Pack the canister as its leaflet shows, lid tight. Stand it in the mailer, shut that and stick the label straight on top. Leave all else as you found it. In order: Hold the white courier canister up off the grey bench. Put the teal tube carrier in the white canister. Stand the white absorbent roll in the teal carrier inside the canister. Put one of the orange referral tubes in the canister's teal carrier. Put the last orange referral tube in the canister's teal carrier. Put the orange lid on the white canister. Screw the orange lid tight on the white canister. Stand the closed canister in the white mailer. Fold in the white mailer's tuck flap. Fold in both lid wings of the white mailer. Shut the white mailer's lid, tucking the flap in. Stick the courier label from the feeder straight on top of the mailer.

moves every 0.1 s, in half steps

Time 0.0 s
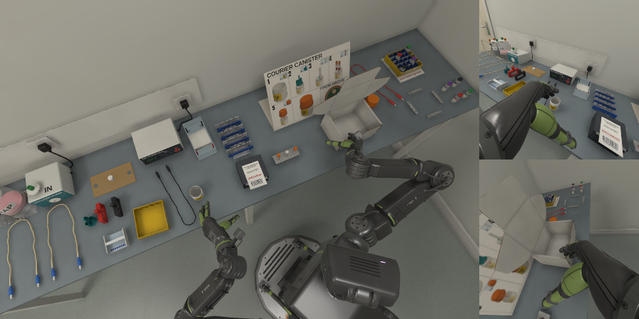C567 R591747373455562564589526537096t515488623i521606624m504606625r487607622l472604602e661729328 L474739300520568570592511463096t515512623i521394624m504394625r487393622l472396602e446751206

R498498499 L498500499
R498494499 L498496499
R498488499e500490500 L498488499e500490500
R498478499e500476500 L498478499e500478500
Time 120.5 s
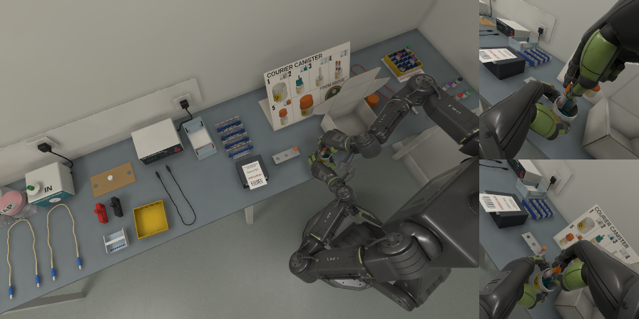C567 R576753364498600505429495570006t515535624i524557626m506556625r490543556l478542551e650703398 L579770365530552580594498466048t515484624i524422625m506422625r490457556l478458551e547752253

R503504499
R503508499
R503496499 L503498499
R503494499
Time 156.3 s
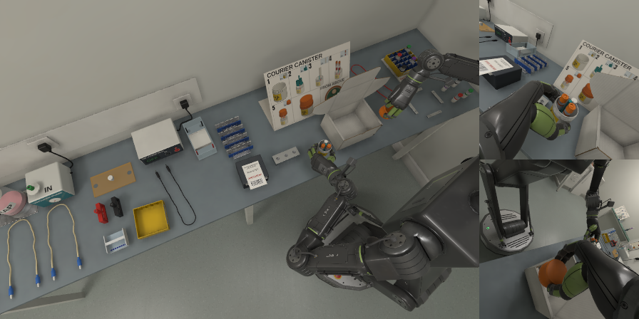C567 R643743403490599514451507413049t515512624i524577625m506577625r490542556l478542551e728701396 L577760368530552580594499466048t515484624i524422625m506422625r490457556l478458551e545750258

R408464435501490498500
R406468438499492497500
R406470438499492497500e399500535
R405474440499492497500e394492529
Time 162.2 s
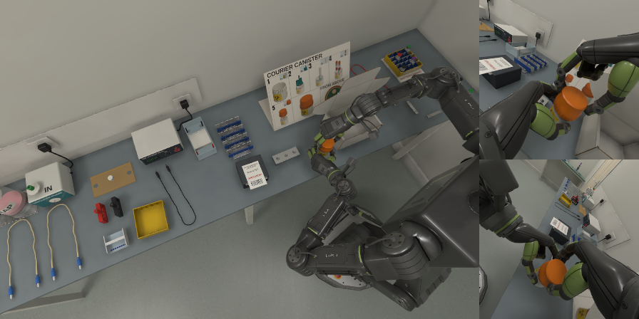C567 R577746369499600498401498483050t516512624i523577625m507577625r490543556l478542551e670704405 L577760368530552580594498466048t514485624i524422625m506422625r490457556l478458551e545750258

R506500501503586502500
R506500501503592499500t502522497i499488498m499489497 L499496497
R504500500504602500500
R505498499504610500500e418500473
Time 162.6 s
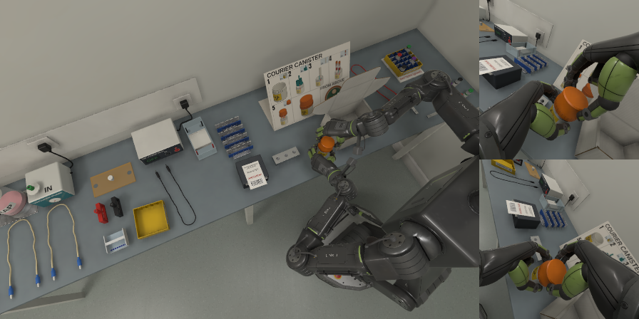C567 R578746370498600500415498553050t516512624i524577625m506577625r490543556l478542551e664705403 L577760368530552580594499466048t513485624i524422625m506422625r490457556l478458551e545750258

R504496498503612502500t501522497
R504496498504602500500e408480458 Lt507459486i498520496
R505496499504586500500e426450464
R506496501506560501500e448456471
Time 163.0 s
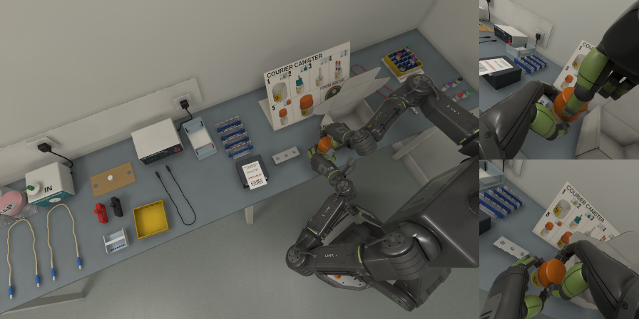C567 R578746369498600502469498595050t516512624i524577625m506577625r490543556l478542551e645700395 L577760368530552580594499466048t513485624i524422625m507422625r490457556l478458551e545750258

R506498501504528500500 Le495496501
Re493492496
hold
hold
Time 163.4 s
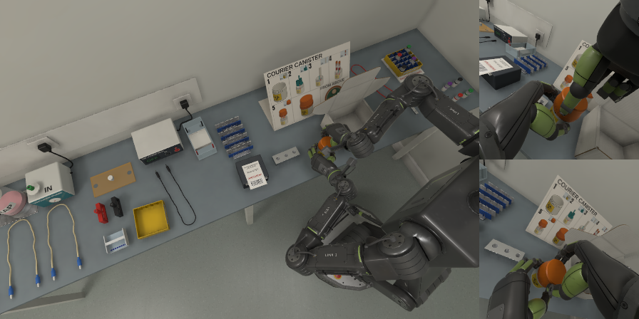C567 R578746369499600503476497597050t516512624i524577625m506576625r490543556l478542551e642698393 L577760368530552580594499466048t514485624i524422625m507422625r490457556l478458551e544750259

R503498502t499522497 Lt508459486m499520493
R503496502502502501500t500511499i499494499m500495499
R503494502502506501500t501500500i500500501m500499500e497492498
Rt500498500i500502500m500502500e495482497
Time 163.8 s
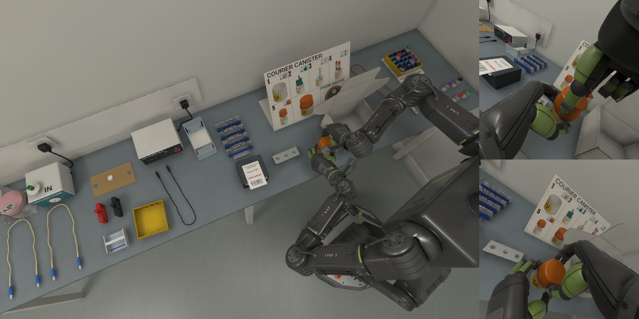C567 R578746369499600503479497598052t517510624i524578626m506577626r490543556l478542551e641697393 L577760368530552580594499466048t516485624i524422625m506422625r490457556l478458551e544749258

R503496499t500496500i500504500m500504500
R502498501500482500500t499495500i500506500m500509500r500499502l500499501e512464507
R502498501497450501500t499498500i499506500m500507500r500497503l500499503e539454524
R503498502497422498500t499501500i499503500r500499505l500499503
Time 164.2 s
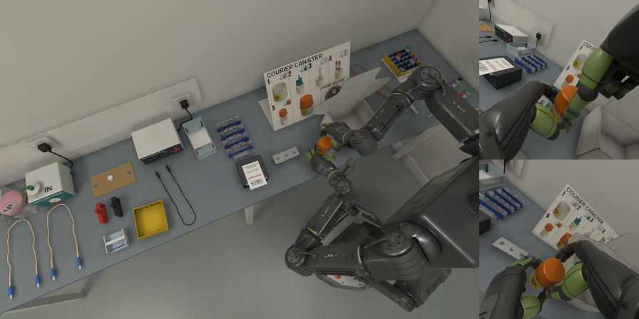C567 R578745369498600502455497589064t516506624i524585626m506585626r490541558l478541553e645690395 L577760368530552580594499466048t518485624i524421626m506422625r490457556l478458551e544750258

R503500502497404498500r500499503l501499506
R501500503496394500500t499502500r500500502 Lt502459487i498522496m500519494
R500500500496394500500r500500502l500500503
R499498497497400501500r500500502l500500502
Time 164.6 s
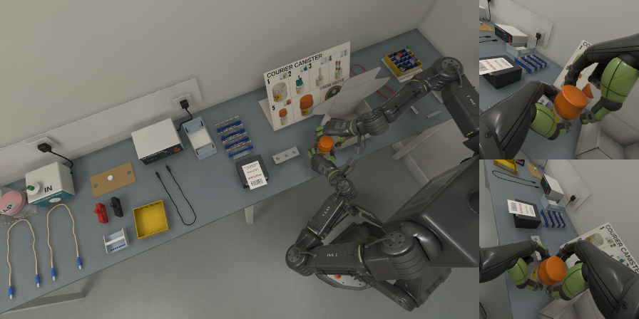C567 R578746370498600500406499533062t515508624i523585626m506585626r490541562l478540558e664690404 L577760368530552580594498466048t518485624i524421626m506422625r490457556l478458551e544749258

R499498497497412501500r500500502 Lt501460486
R498498499496420500500r500500502
R498498499496424500500r500500502l501499501
R498496499497428501500r500500502
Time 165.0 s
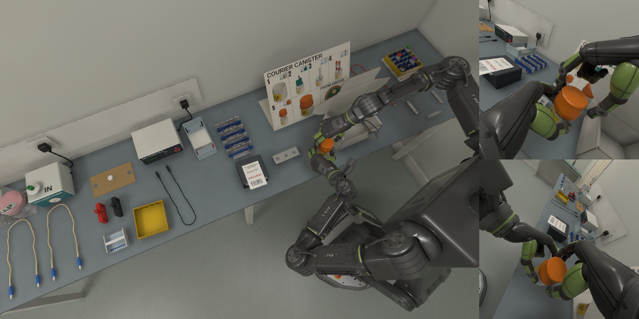C567 R577746370499600497404499474062t515508624i523585626m506585626r490541564l479539560e671691406 L577760368530552580594498466048t517485624i524422626m507422625r490457556l478458551e544749258

R499498497499428502500e487522499
R500498496497422501500r500500501e469526493
R500496496498414499500
R501498494498408499500
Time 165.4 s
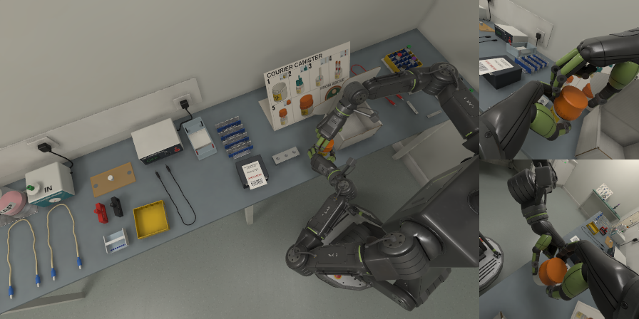C567 R577745369501600497436498424062t515508624i523585626m506585626r490541566l479539560e665697404 L577760368530552580594498466048t517485624i524422626m507422625r490457556l478458551e544749258

R501498494498400499500e418518469 Lt501459487i498521496
R501496494498394499500
R502494497498392499500
R502494497498394499500e398488436
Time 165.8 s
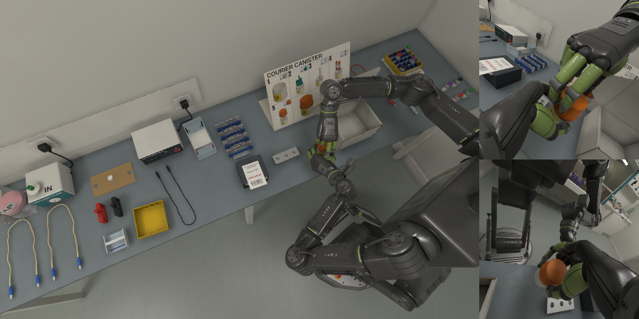C567 R577746369503600496509496400062t515508624i523585626m506585626r490541566l479539560e646700396 L577760368530552580594498466048t514484624i524422626m507422625r490457556l478458551e544750258

R505496496499408497500
R505496499501428498500
R504498500503460499500e465488469
hold
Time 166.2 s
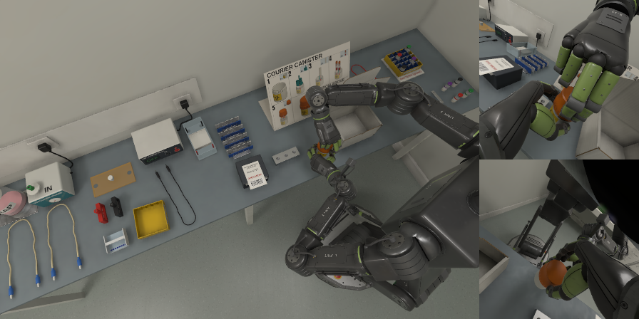C567 R577745368505600498550496414062t515508624i523585626m506585626r490541566l479539560e632697386 L577760368530552580594498466048t514485624i524422626m507422625r490457556l478458551e544749258

hold
Lt505460487
R503498499500500500500
Rt500501500m500499500
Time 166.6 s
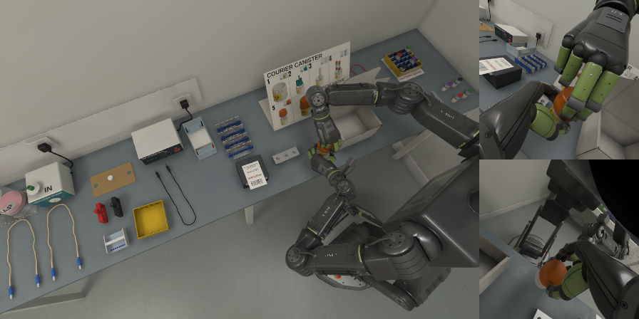C567 R577745368505600498550496414062t515508624i523585626m506585626r490541566l479539560e632697385 L577760368530552580594498466048t514485624i524422626m507422625r490457556l478458551e544749258

Rt500505500i500496500m500495500
hold
Rt500505500i500496500m500495500
Rt500499500i500496500m500495500
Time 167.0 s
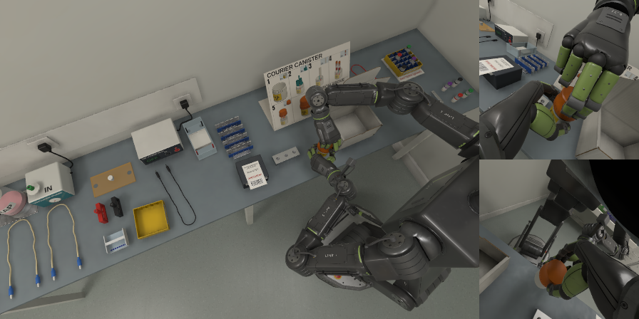C567 R577745368505600498550496414054t515512625i523581626m506581626r490541566l479539560e632697385 L577760368530552580594498466048t514485624i524422626m507422625r490457556l478458551e544749258

Ri500495500m500499500
Ri500495500
Rt500502500i500500499m500498500
Rt500511499i500497499m500494498r500500499l500501498
Rt501519498i500493499m500491498r500500497l501500497
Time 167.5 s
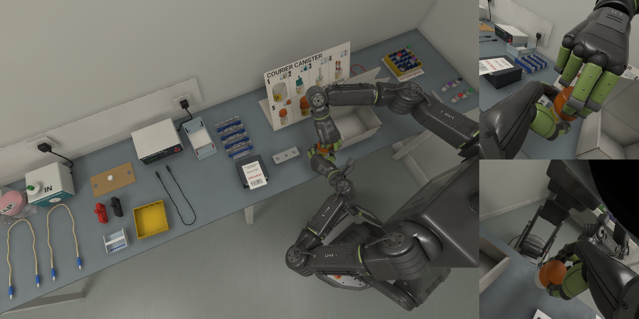C567 R577745368505600498550496414052t515512624i524578625m506579625r490541565l479539559e632697385 L577760368530552580594498466048t515485624i524422626m507422625r490457556l478458551e544749258

Rt501522497i499490499m500490497l501500497
R504498498502518501500t501520497r500500497l501500497
R502500497502548501500t501521497i499489499m500488498r500500497
R503500499501576503500l500500498e562504552
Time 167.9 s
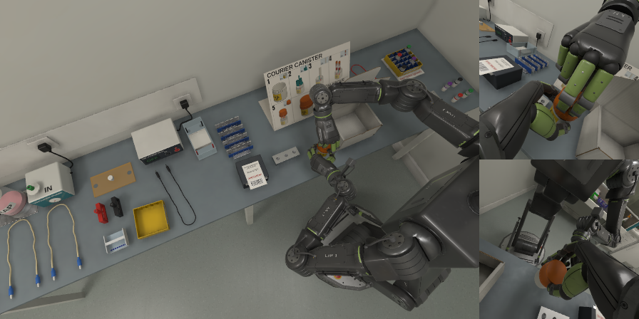C567 R577746368504600498528497404050t515513624i524577625m506578625r490540561l479539555e636698389 L577760368530552580594498466048t515485624i524422626m507422625r490457556l478458551e544749258

R502500501502596504500r500500497l500500498
R503500502502606504500
R502500504502610504500r500501497l500501498e600494551
R502502504501604503500
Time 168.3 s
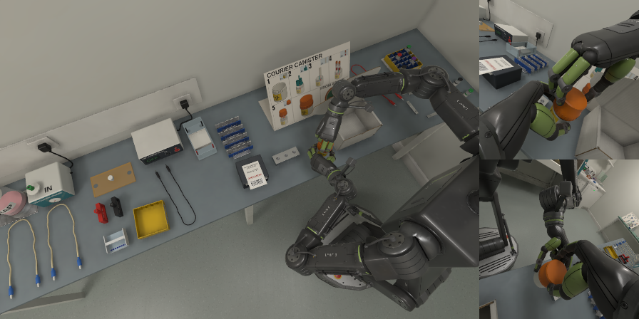C567 R577745368502600497452498412050t515513624i524577625m507578626r490541558l479540553e656697401 L577760368530552580594498466048t515484624i523421626m507422625r490457556l478458551e544750258

R502502504501596503500e573460526 Lt505460487m499520494
R502504504503588502500t502521497r500501499l500501499
R502502504503578502500
R504502505503570502500e517442499
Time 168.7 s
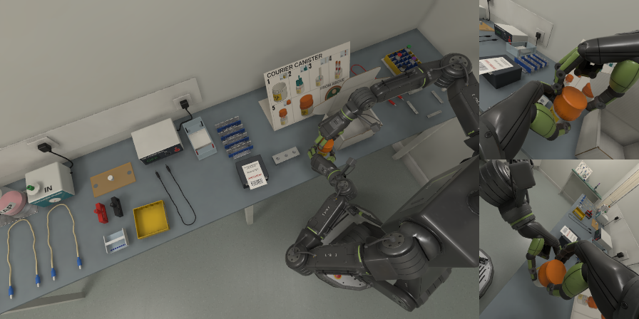C567 R577745369499600497410498457050t516513624i524577625m507578626r490542557l478541552e668687405 L577760368530552580594498466048t515484624i523421626m506422625r490457556l478458551e544750259

R504502505503566499500r499501499l500501499
R505502503503566499500e498480496
R504504500504568500500
R504502500504570500500
